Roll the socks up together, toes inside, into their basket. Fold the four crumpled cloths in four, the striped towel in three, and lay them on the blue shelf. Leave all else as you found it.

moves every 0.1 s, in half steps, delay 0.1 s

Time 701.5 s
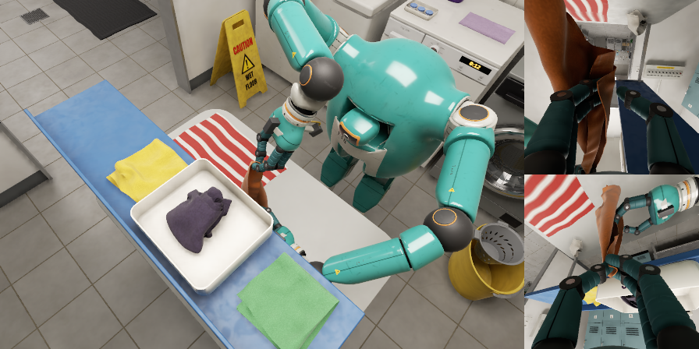C556 R502645356458591493533507406000t500495645i512500644m488504648e515601433 L495695347428508569430500428012t500515646i512486647m488486647e602657323

Lt500495500i500505500m500506500
Lt500495500i500505500m500506500
Lt500495500i500506500m500506500
Lt500495500i500506500m500506500
Lt500495500i500506500m500506500
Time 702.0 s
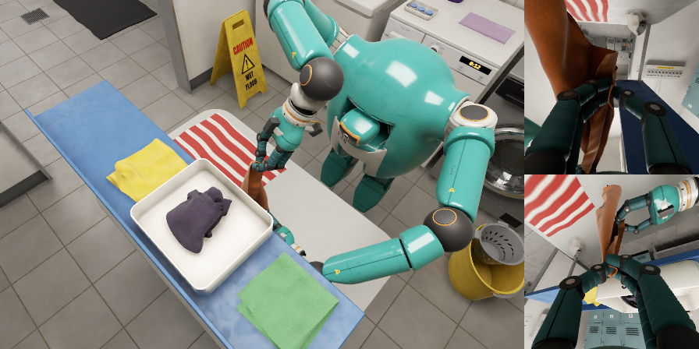C556 R502645356458591493533507406000t500495645i512500644m488504648e515601433 L495695347428508569430500428000t500508646i512492647m488494647e602657323

Li500504499m500504499
Lt500484492i500513494m500513494
Lt500473483i500522488m500523487
Lt500466476i500528483m500529482
Lm500527484
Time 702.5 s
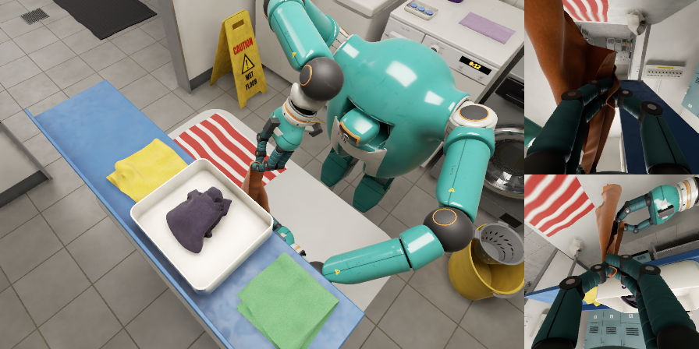C556 R502645356458591493533507406000t500495645i512500644m488504648e515601433 L495695347428508569430500428000t500506646i512495648m488496648e602657323

Lt500469478i500527484
hold
hold
hold
hold
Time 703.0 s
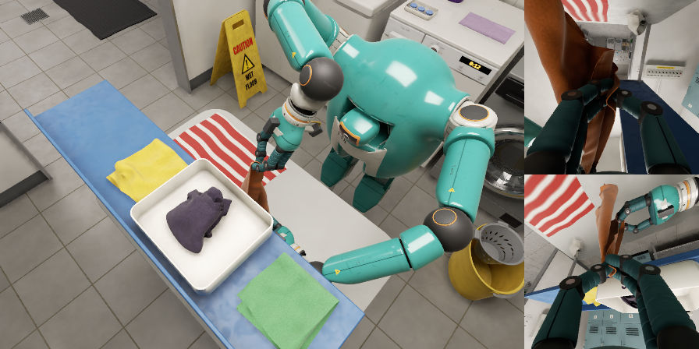C556 R502645356458591493533507406000t500495645i512500644m488504648e515601433 L495695347428508569430500428000t500505645i512495647m488499647e602657323

R500500502502494502500 L506500497498500498500
R499502506504490502500 L509498493496500496500
R499504508504486500500 L511498493496500496500
R499506506504486500500 L513500494495498494500
R499506506506486499500e495498509 L513498493493498495500
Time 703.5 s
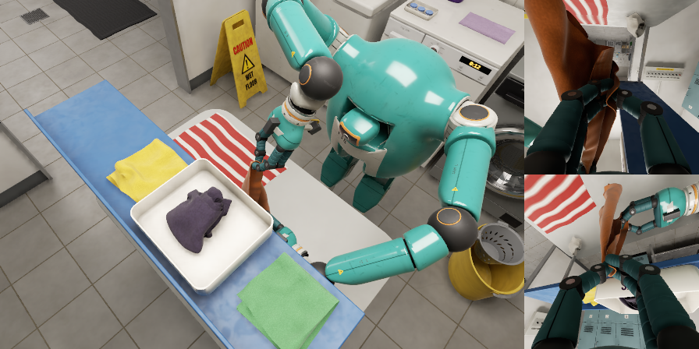C556 R502645357459591492539510408000t500495645i512500644m488504648e514601434 L497694346429511569430500428000t500504645i512495647m488499647e603655322

R501504508506484499500 L513494493493500495500
R501504510506484499500 L513496493493500495500
R499506510508484499500 L515498494493500495500
R497506508508482499500 L515496494493500493500
R499506508508482499500 L517496492493498493500
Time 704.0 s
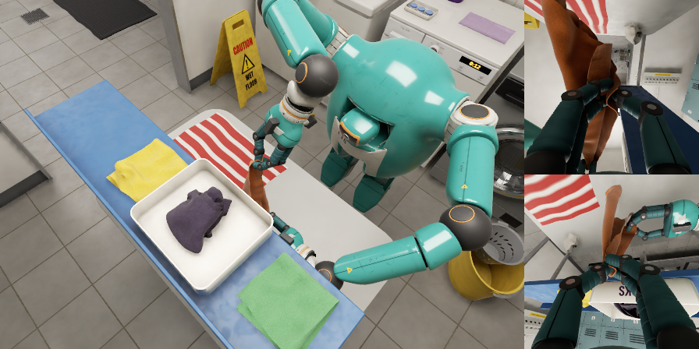C556 R502647359461592491552514416000t500495645i512499644m488504648e512601437 L501694344429519568431499428000t500504645i512495647m488499647e607650321

R501508510508482499500 L517496492491498493500
R501510510508480499500 L520494496493500493500
R499510512508478499500 L519494494491500493500
R499510512508478499500 L519496494491498493500e514466502
R501510512508478499500 L522494496491498493500
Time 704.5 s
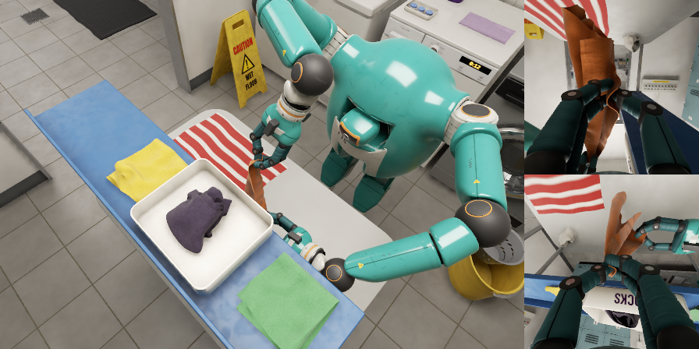C556 R502649362463593491567520428000t500495645i512499644m488504648e508602439 L506693342429528565432498427000t500504645i512495647m488499647e611643320

R501510512510476499500e493498513 L524494495491498491500
R503512512510474499500 L526494495491498489500
R503512512510474499500 L526492495489500491500
R504514514510474499500 L526492495489500491500
R504514516510474499500 L526494497489500489500
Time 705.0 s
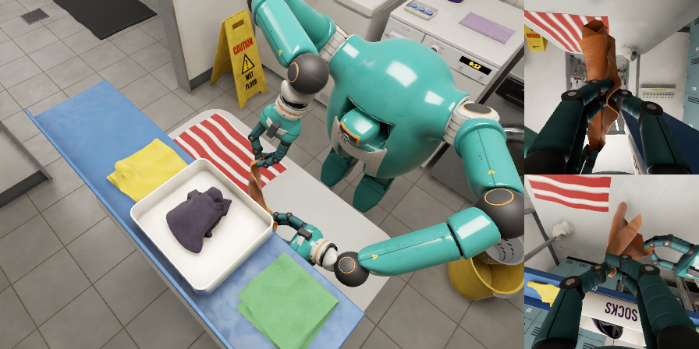C556 R503652365466594491580524445000t500495645i512499644m488505648e505602442 L511692341431538561433497426000t500504645i512495647m488499647e616633321

R504514516512472499500 L526492499489498489500
R504514514512472499500 L528492499489498491500
R507516513512472499500 L528492499489498489500
R507516513510472499500 L528492497489498489500
R507516513510472499500 L528490501489500489500e523470510
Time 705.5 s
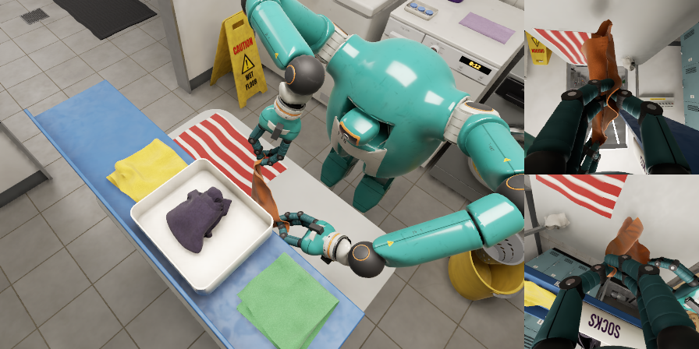C556 R504656369470595493592527472000t500495645i512498644m488505648e502605444 L519690340434551555434495425000t500504645i512496647m488499647e622624323

R507516511512472499500e494502505 L528492501489500489500e527478505
R509518511512472501500 L528492501487498489500e525476507
R509516513510472501500 L530488501487498487500e523470512
R510520515512472499500 L530492503486498485500e519474512
R509514513510472499500 L527486505487498489500e522472514
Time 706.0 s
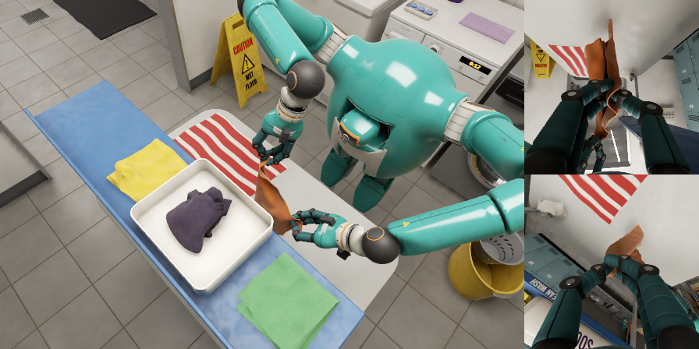C556 R507661372472596495596528500000t500495645i512498644m488505648e499607446 L528688340439564548434494425000t500504645i512496647m488499647e628617325

R509522513510474499500 L531494507489498487500e520474514
R509518511510474499500 L531492507489498487500e520472516
R511518513510474499500 L529490509487498489500e520474516
R511518513510476499500 L527490509487498489500i500526485e520478514
R509520513510478499500 L527492509489500489500e517482512
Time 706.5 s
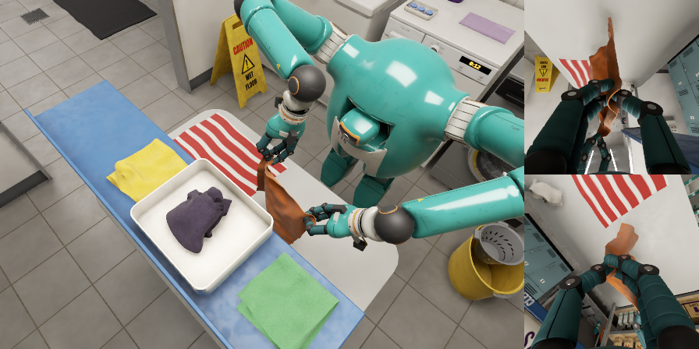C556 R510665376474596497593526527000t500495645i512498643m488506648e498608447 L536685341445574538435491425000t500504645i512496647m488499647e634609329

R509516511510478499500 L527490509489500489500e518480514
R509518511510478499500 L527492509491498489500t500470479e517486510
R511516511508478499500 L525490509491498491500e517486510
R511516511506480499500 L525490509491500491500e515484512
R509516511508482499500 L525494509491500491500e514482515
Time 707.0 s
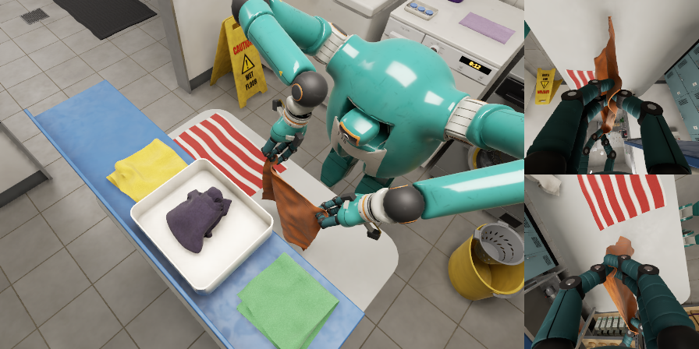C556 R512670379475597500585522547000t500495645i512498643m488506648e496610446 L543683343452582530435490425000t500504645i512496646m488499647e639605332

R507516511508482499500 L521494510491498493500e513486513
R509512509506484499500 L521490510491498493500e513486513
R509514509506484499500 L521492510491498493500e511488511
R509514509506484499500 L521494510493498493500e511488511
R507514509506484499500 L519494508493500493500e509490509
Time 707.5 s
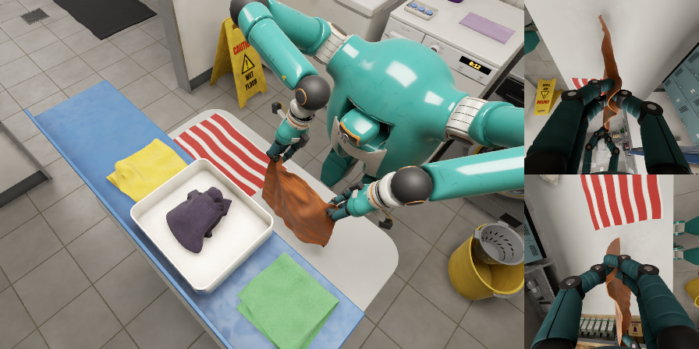C556 R515674382476597502577518562000t500495645i512497643m488506648e495612446 L549681346458588523435488425000t500504645i512496646m488499647e643601336

R507514507506486499500 L519494508493500493500e509492509
R507512507506486499500 L517492510493500493500e511492509
R507512507506488499500 L517496508493498495500e509496505
R505506506504492500500 L511494505496498496500
hold
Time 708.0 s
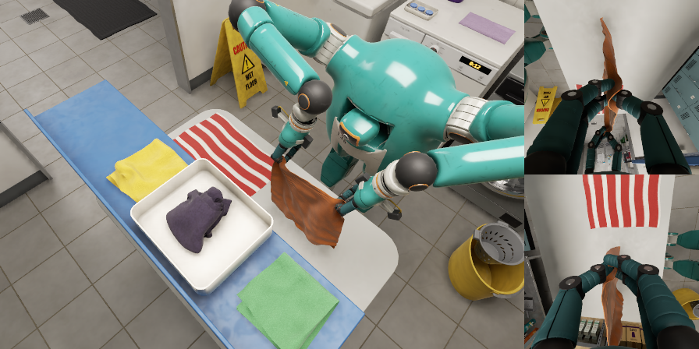C556 R517678384476597505568514572000t500495645i512497643m488506648e494613445 L554679348463591517435487425000t500504645i512496646m488499647e646599338

hold
hold
hold
hold
hold
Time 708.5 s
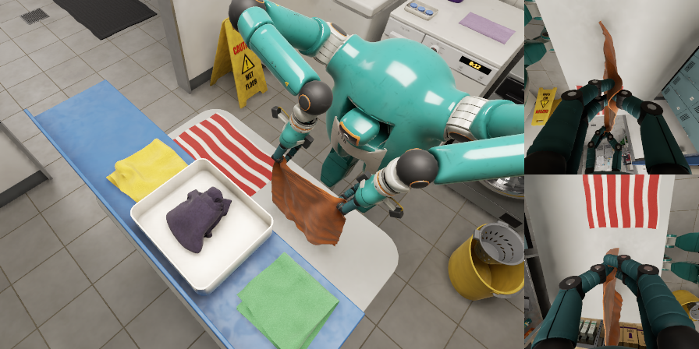C556 R517678384476597505567513573000t500495645i512497643m488506648e494613445 L555679348463592516435487425000t500504645i512496646m488499647e646599338

hold
hold
hold
hold
hold
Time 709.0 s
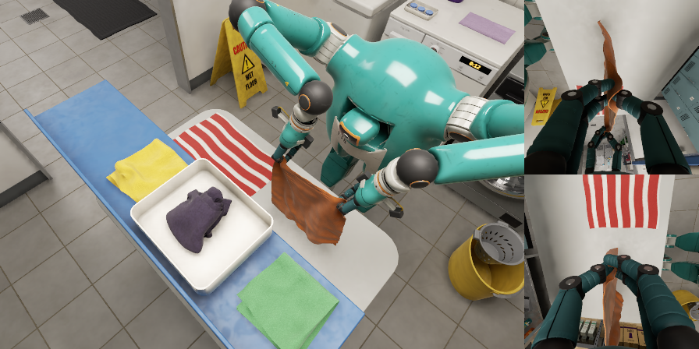C556 R517678384476597505567513573000t500495645i512497643m488506648e494613445 L555679348463592516435487425000t500504645i512496646m488499647e646599338

hold
hold
hold
hold
hold
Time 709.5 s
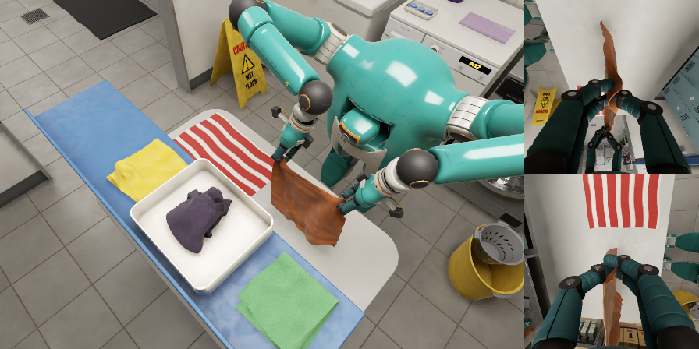C556 R517678384476597505567513573000t500495645i512497643m488506648e494613445 L555679348463592516435487425000t500504645i512496646m488499647e646599338

hold
hold
hold
hold
hold
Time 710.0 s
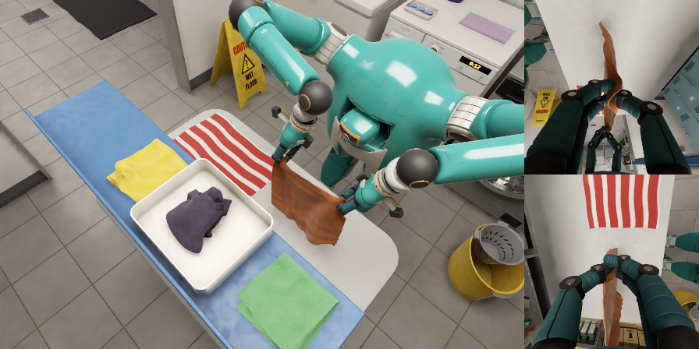C556 R517678384476597505567513573000t500495645i512497643m488506648e494613445 L555679348463592516435487425000t500504645i512496646m488499647e646599338

hold
hold
hold
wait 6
R496502500 L500510496
R494504501 L501518494e499514488
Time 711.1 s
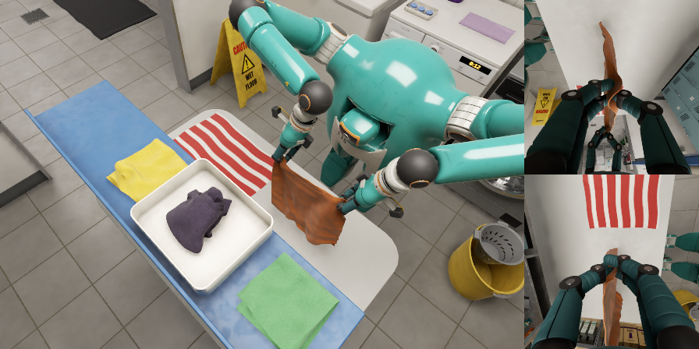C556 R517678384476597505567513573000t500495645i512497643m488506648e494613445 L555679348463592516435487425000t500504645i512496646m488499647e646599338

R490506499 L499522492e498520482
R489508495 L497522490e496518484
R489508493 L493520489e491514487
R489514491 L491520487e488516485
R484514484 L486516483e486520483
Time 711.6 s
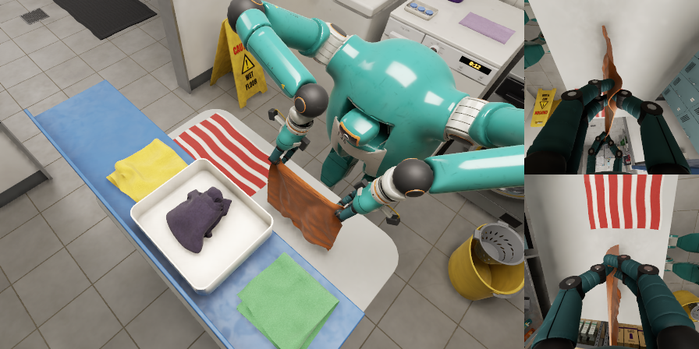C556 R515680384476597505567513573000t500495645i512497643m488506648e493615445 L554685346463592516435487425000t500504645i512496646m488499647e645603334

R482520480 L482520480e486524479
R479524478 L479520478e483528478
R477524476 L477520476
R477526476 L477524476
R477528476 L477526476
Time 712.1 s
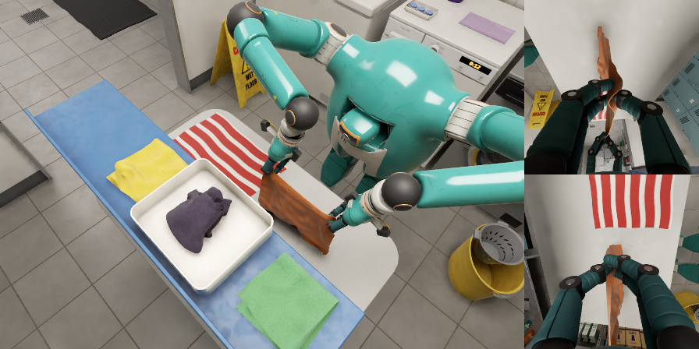C556 R510685378476597505567513573000t500495645i512497643m488506648e493618442 L549690341464592516435487425000t500504645i512496646m488499647e640609329

R475528477498500500500 L477528476
R475530477 L477530474
R477530476 L477530474
R477532476 L477530476
R479532476 L478532478
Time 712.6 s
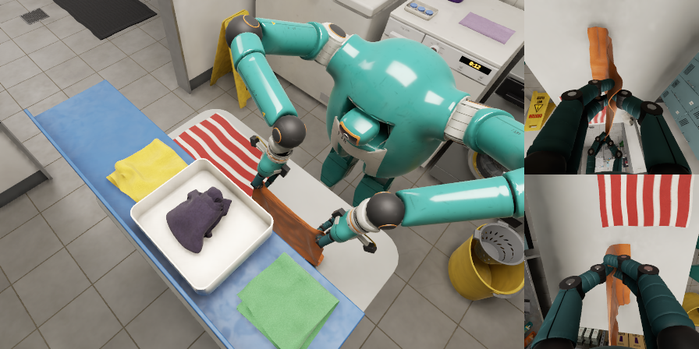C556 R504693372476597505567513573000t500495645i512497643m488506648e492624438 L543698334464592516435487425000t500504645i512496646m488499647e632614327

R479534478e502516484 L479532478
R480532480 L482532480
R484532482 L484532482
R484530484 L482528482
R484532486 L484532484
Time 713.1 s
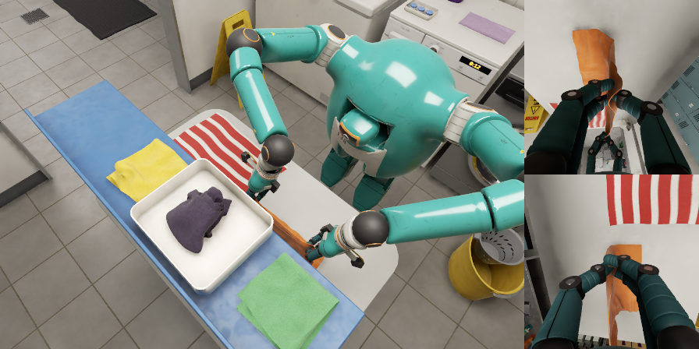C556 R498702366476597505567513573000t500495645i512497643m488506648e492630433 L537706329464592516435487425000t500504645i512496646m488499647e626620324

R486530485 L486530485
R488528485 L487526487
R489526487 L489526487
R489524489 L491524489
R491524491 L491524491500502500500e484512500
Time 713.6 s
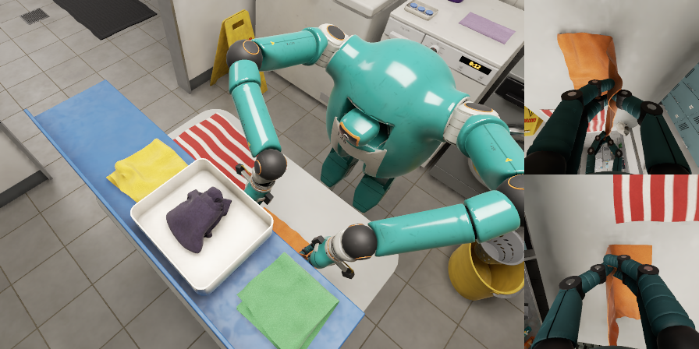C556 R494710363476597505567513573000t500495645i512497643m488506648e492635430 L534714325464592516435487425000t500504645i512496646m488499647e621626323

R491522491 L491522491
R491520493 L491520491
R493522495 L493520493
R495510494 L495512494
hold
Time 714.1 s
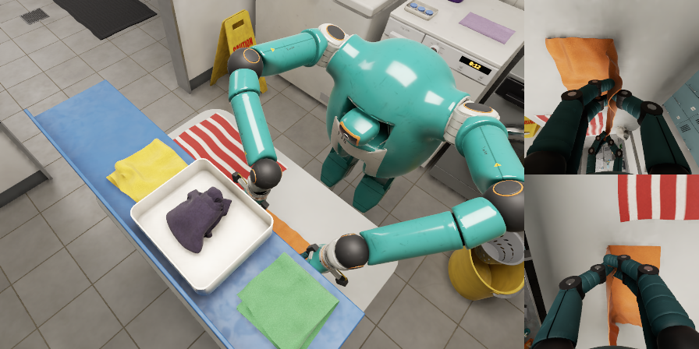C556 R492716360476597505567513573000t500495645i512497643m488506648e493640428 L531720322464592516434487426000t500504645i512496646m488499647e617630322

R500500500
hold
hold
hold
hold
R507500507498500502500 L507500505498498502500
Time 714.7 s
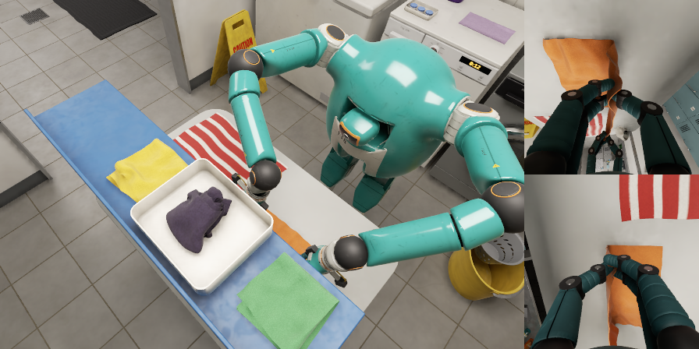C556 R492717360476597505567513573000t500495645i512497643m488506648e493640428 L531721322464592516435487426000t500504645i512496646m488499647e617630322

R514502515496498504500 L513502511496498504500
R516502516494498505500 L518502516494498505500
R516504516494498505500 L518504516494496505500
R516506518496498504500e497486510 L516506516494496505500
R518510520494498505500 L518508516494496505500
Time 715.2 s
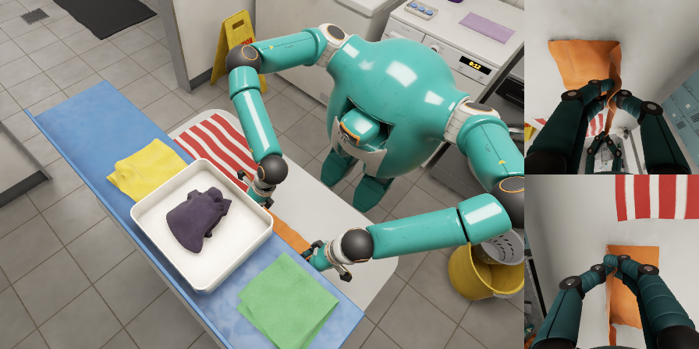C556 R495717363473596501566518573000t500495645i512497643m488506648e491638431 L534721325460591512437482425000t500504645i512496646m488499647e619626323

R520510520495498507500 L520510518494496505500e505480508
R521516522493498507500 L520514520492496505500e505480508
R521518522493498507500 L520516518493496507500e493478513
R521520522493498507500 L518516516491496507500e479464524
R518524520494498505500 L516520514492496505500e461466530
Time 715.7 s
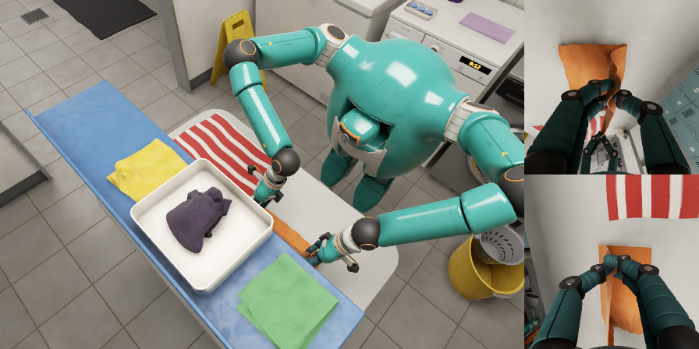C556 R500720368467594494563526573000t500495645i512497643m488506648e490636433 L539724330455589506441474424000t500504645i512496646m488499647e620620325

R512520515494498505500 L514518517496498504500e474482519
R509518511496500504500 L514518517498498502500e518522482
R513520511494500505500 L513520511496496504500e557560451
R516530514495498507500 L515524506493494507500e565578447
R513530513493496507500 L513522507491496509500
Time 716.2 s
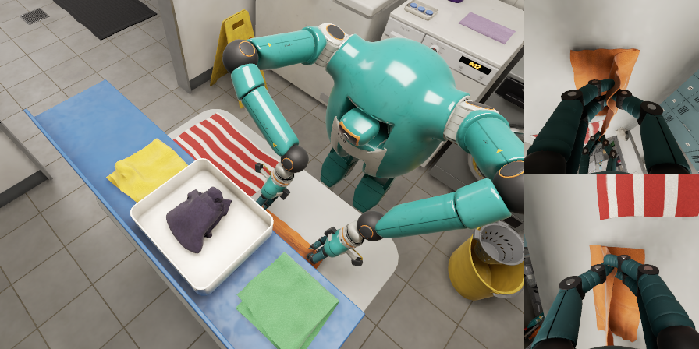C556 R504726372463592489561533572000t500495645i512497643m488506648e490638433 L543729334451587501443469424000t500504645i512496646m488499647e620622324

R512532515493498507500 L511524509493496507500
R509532511495498507500 L509526507495496507500
R505530508494498505500 L507524505495498507500
R505528506496498504500 L506522503494498505500
R505524506496500504500 L504520504496498504500
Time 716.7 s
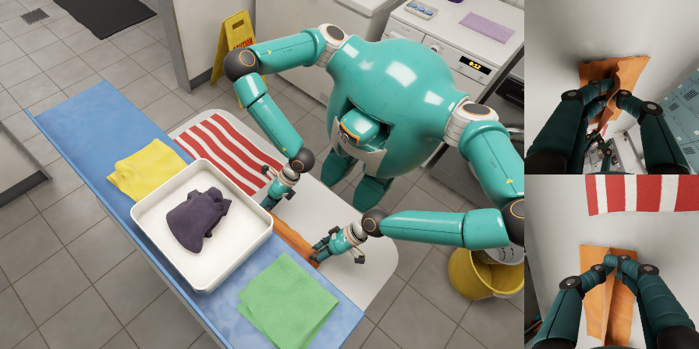C556 R507734375458589483557541571000t500495645i512497643m488506648e490642431 L546736336446584494448461424000t500503645i512496646m488499647e629638317

R505522506496500504500 L502520504496498504500
R502522504496498502500 L502518502496496504500
R500516502496498502500 L502512502
hold
hold
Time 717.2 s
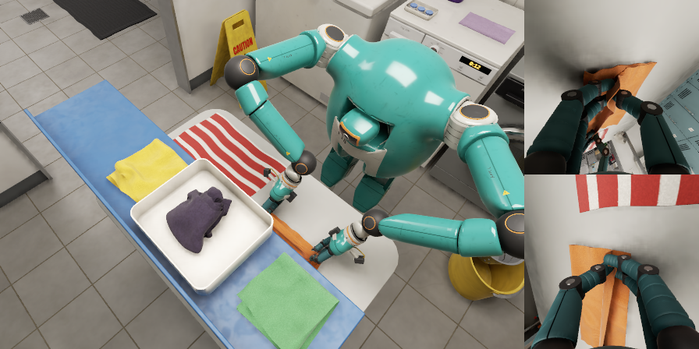C556 R508740376455587479554545571000t500495645i512497643m488506648e490646430 L546740337443582490451457424000t500503645i512496646m488499647e630645315

hold
hold
R500502500498500502500 L500502500496498502500
R500502502494500505500 L500502502494498505500
R500502502493498509500 L502502502493496507500e504516498
R500500502491496509500 L502500502491494509500
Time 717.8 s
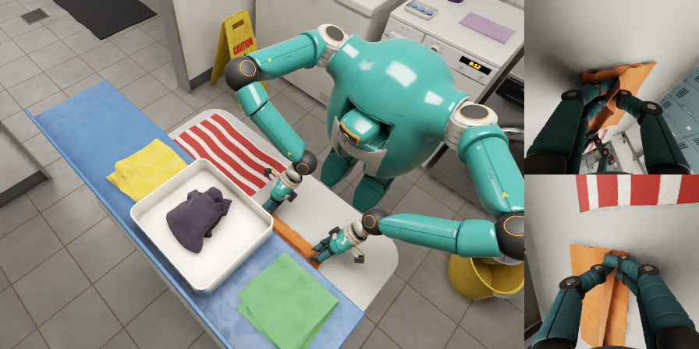C556 R508740376453585477554548570000t500495645i512497643m488506648e490647429 L546741337442581488453454425000t500503644i512496646m488499647e631647315

R502502504491496509500 L500500504491494509500
R502502504491498509500 L500502504491494509500
R502502502491498509500 L500500504493496509500e518540496
R502500500493498507500 L502500502495498507500t500471480e528550497
R502500500e505498493 L502500500496498504500
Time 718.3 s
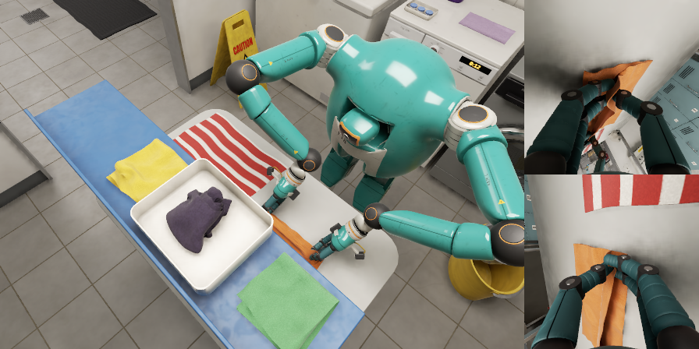C556 R509740376447579469547558567000t500495645i512497643m488506648e491649428 L546741338437574479460445427000t500503644i512496646m488499647e633655314

hold
hold
hold
R500498502t500530480m500471483 L502498502
R500496502t500521487i500492495m500479488 Lt500481487i500517490m500516489
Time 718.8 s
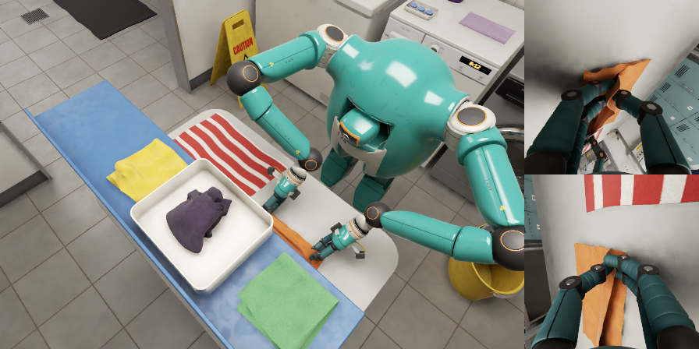C556 R509740376446578468546559566000t500495645i512497643m488506648e492648427 L547741338435573477462443427000t500503644i512496647m488499647e635659314

R500494502t500502496i500508501m500497495 L502496500t500499497i500500497m500498497
Rt500489500i500518503m500509498 L502496500t500513501i500489500m500486499
R500496500t500486501i500521504m500511498 L502496502t500516502i500487501m500484500
Rt500483503i500522505m500512500 L500496502t500517502i500487501m500485500
R502498500t500491501i500511502m500506500 Lt500508501i500494501m500493501
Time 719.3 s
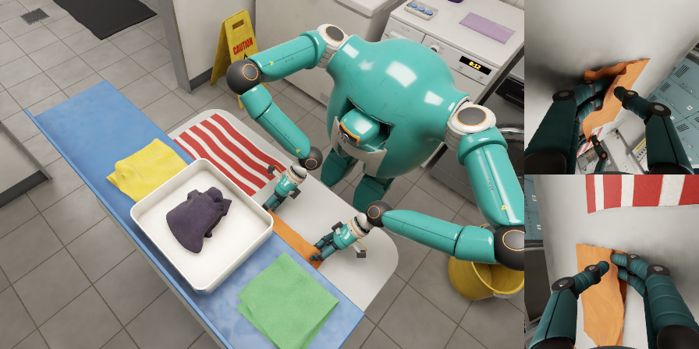C556 R509739377446578468546559566010t500485645i512513646m488513646e492647427 L547740338436573477462443427011t500515645i512486646m488486646e636658314

Rt500498500i500503500 Lt500502500i500498500m500498500
Rt500502500i500498500m500499500 Lt500499500i500501500m500501500
hold
Lt500499500m500501500
hold
R498500500 L502500500
R497500506 L508500495
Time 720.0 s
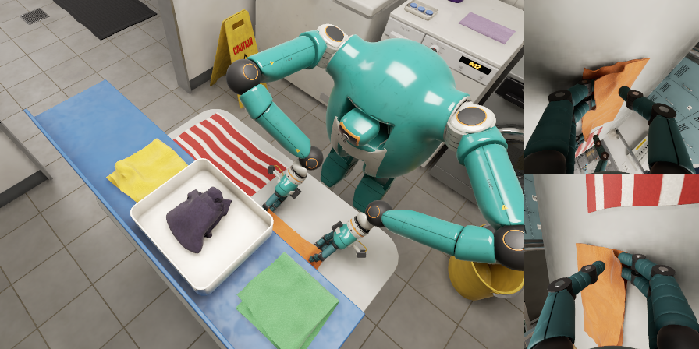C556 R509739377446578468546559566018t500482645i512517647m488517646e492647427 L547739338435573477462443427019t500518645i512483647m488483646e636658314

R493500513 L515500490
R490498517 L521500488e532502500
R488498519 L525498485e538504502
R488496519 L524496483e538500502
R486494520 L526496483500500498500e536496502
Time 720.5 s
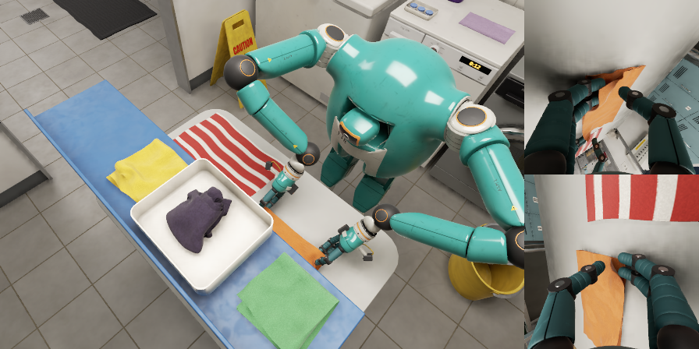C556 R507738381446578468546559566018t500482645i512517647m488517646e490646430 L552739335435573477462443427018t500518645i512483647m488483646e642658314

R484490520499502494500 L524492483502502496500e530482503
R482486518500502486500 L520490484507504493500
R484480518502502478500 L516484484511506489500
R483474514503502474500 L517478486513508487500
R485474512503502474500 L513476489513508487500
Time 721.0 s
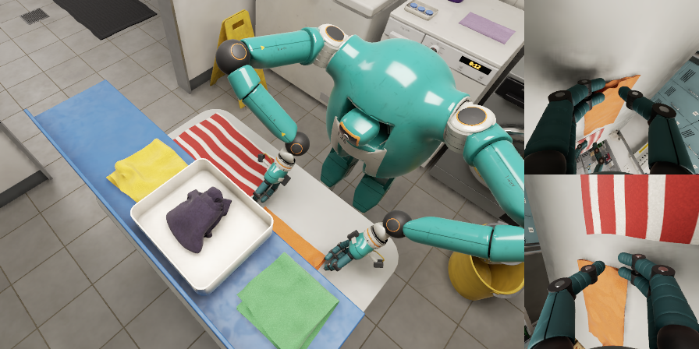C556 R503735386455584469554553566018t500482645i512517647m488517646e484642441 L558736331440578483456450426018t500518645i512483647m488483646e650652315

R487474509502500478500 L509476491513506489500
R491476509502500482500 L505478493511506489500
R493480507502502484500 L505480493509506491500
R494488503501502490500 L502486496e493474507
hold
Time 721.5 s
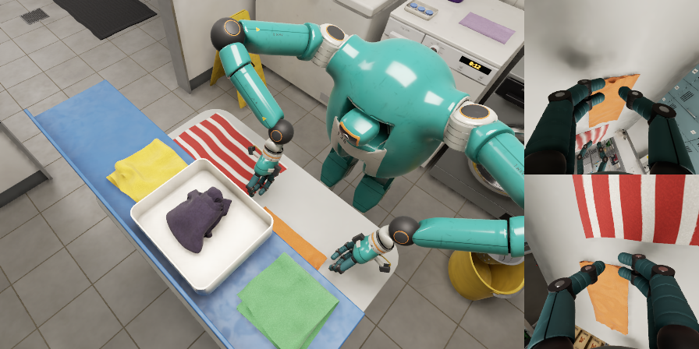C556 R501729388471591471564541566018t500482645i512517647m488517646e480635455 L560730329446584495447462424018t500518645i512483647m488483646e651640317

hold
hold
R500498500500500500500
hold
L498498502500504498500t500509500i500491500m500491500
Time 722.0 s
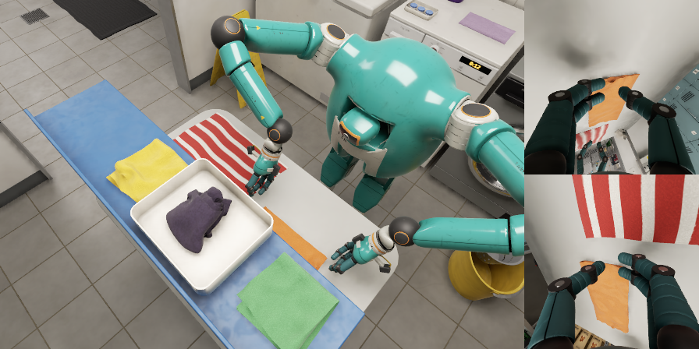C556 R501729388472591471564540566018t500482645i512517647m488517646e480634456 L560730329447584495447462424018t500518645i512483647m488483646e651638317

L494496503500510496500t500514500i500486500m500486500
L488494503497516494500
L486494504497518492500
L486494504497518492500
L486494504497518492500
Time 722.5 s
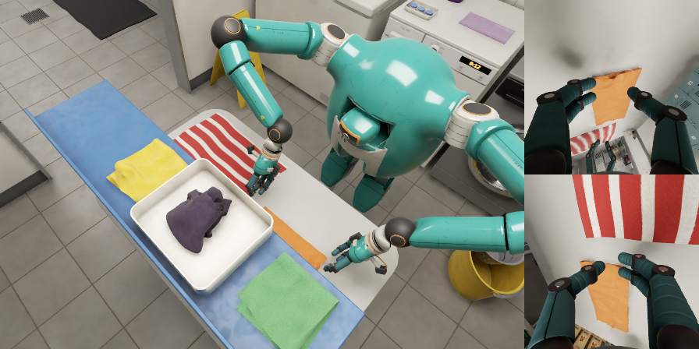C556 R501729388472591471564540566018t500482645i512517647m488517646e480634456 L558729330450587499437464431045t500532645i512470647m488469646e647635317

L487496506497520492500
L483494506497522490500
L481494506497524490500
L481496506495526490500e462486504
L479496508495526489500e462492502
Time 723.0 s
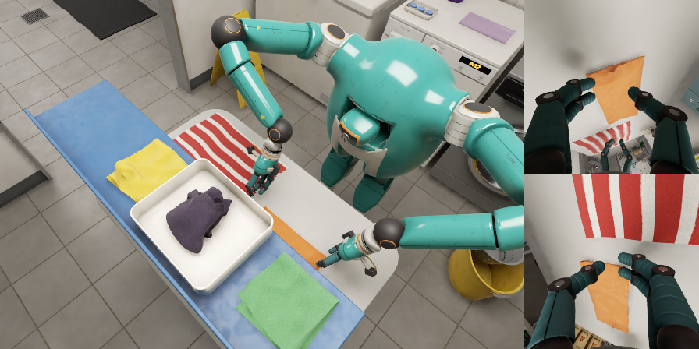C556 R501729388472591471564540566018t500482645i512517647m488517646e480634456 L553728331458591506422467447046t500532645i512469647m488469646e639632318

L477496509495528489500e462498502
L475496509495530489500e462504502
L473496511495530489500e460506502
L475500513496532486500e456510503
L473500511496534486500
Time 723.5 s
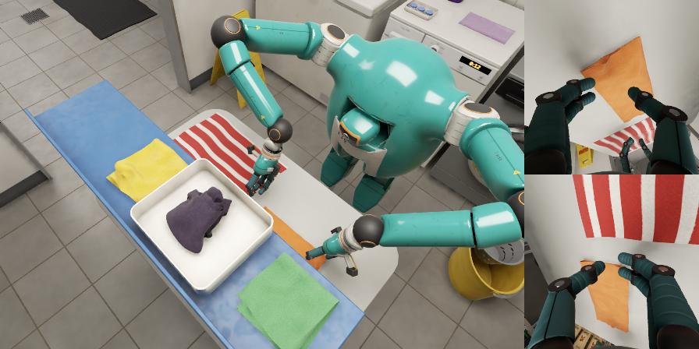C556 R501729388472591471564540566018t500482645i512517647m488517646e480634456 L547727334471595511407475472046t500532645i512469647m488469646e628631319

L469496513495534489500
L470500515493534489500
L470500515491534491500
L468502516491534493500
L466504516491534493500
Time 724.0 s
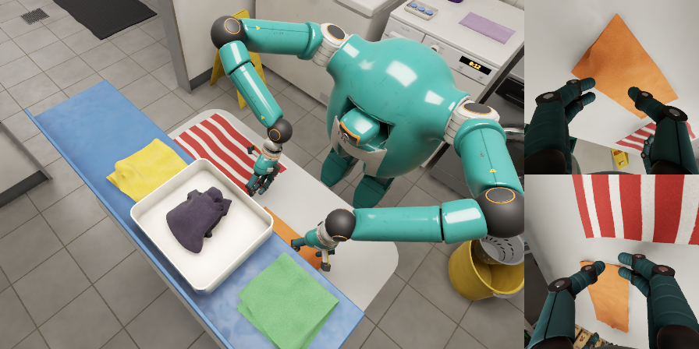C556 R501729388472591471564540566018t500482645i512517647m488517646e480635456 L539727338485598512401484504046t500532645i512469647m488469646e615634321

L466506516491534495500
L466506516491532495500
L468508516489530495500
L470508515491528495500
L473510513492528497500
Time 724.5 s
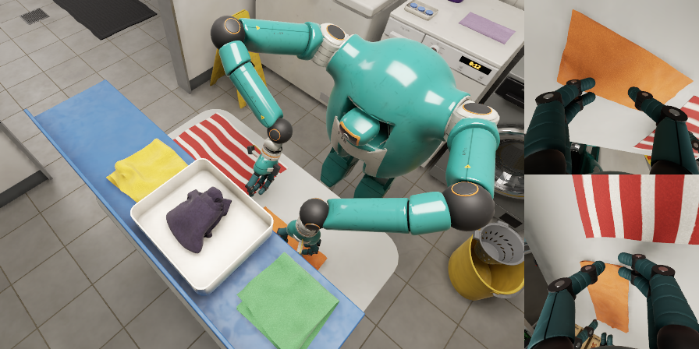C556 R501729388472591471564540566018t500482645i512517647m488517646e480635456 L530729342493599507407491535046t500532645i512469647m488469646e602637326

L475512513492526497500
L479512512494524497500
L481510512494522497500
L483512510494522497500
L487516509496518496500
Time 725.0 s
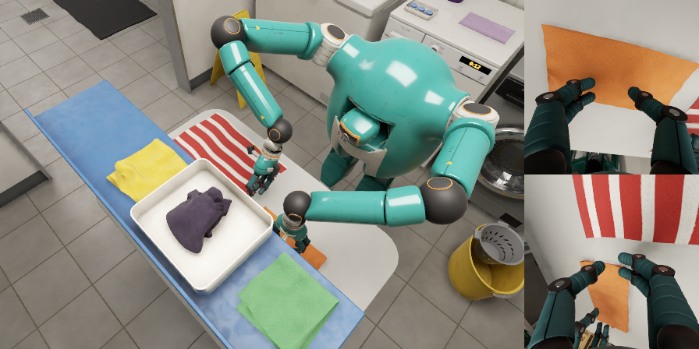C556 R501729388472591471564540566018t500482645i512517647m488517646e480635456 L525732345498600502417497556046t500532645i512469647m488469646e593640331

L489522507498514498500
L490526505500512500500
L490530505500512498500e481516510
L492526505498510498500
hold
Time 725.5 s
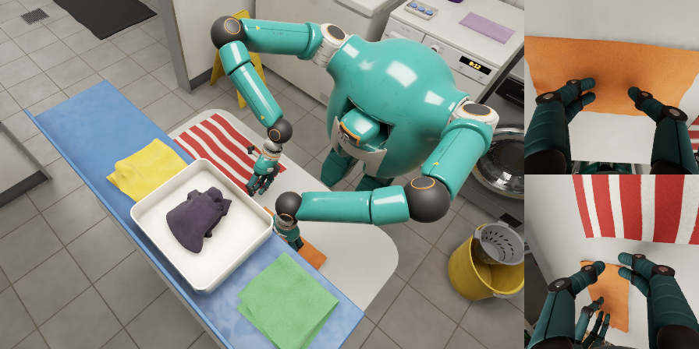C556 R501729388472592471564540566018t500482645i512517647m488517646e480635456 L522739347500600501425500566046t500532645i512469647m488469646e587645334

hold
hold
hold
L500508500
L502512500
